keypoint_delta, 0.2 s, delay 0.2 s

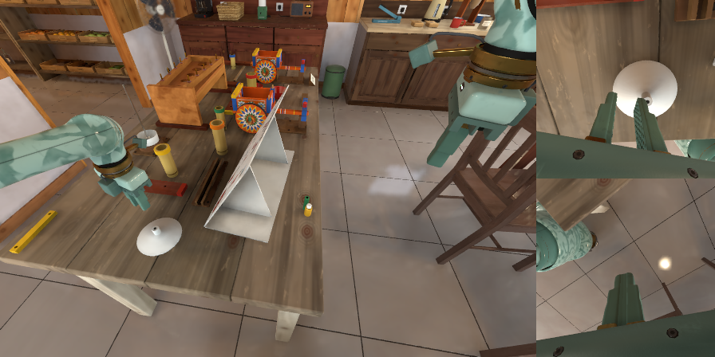R 268 219 266, 0 100 1, 50 -1 87, 0. L -334 444 354, -1 100 0, 90 1 -43, 22. Base. Head 0 45. Camera 548, 0 71 71, 100 0 0

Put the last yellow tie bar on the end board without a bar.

R499500500500499500500499500 L499500500500501500500501500 B535568605
